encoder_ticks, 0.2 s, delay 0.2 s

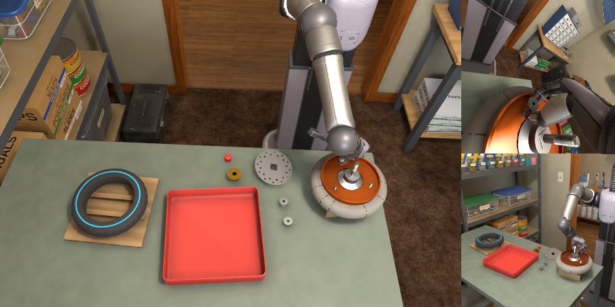R joints 118 -4 12 60 23 -79 -130, 514 -10 120, 0 0 -100, -66 75 0, 24, tips 16 20 104, 21 56 105, 6 57 105, -9 36 47. Torso joints 830. Base. Camera 1128 -301 984, -58 -3 -81, -5 100 0
3387,2006,2185,2735,2306,1151,569,24,16,20,104,21,56,105,6,57,105,-9,36,47,830,0,0,2048

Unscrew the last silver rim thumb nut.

3587,2069,2170,3144,2616,1674,834,28,14,19,104,20,59,105,6,60,105,-9,34,52,830,0,0,2048
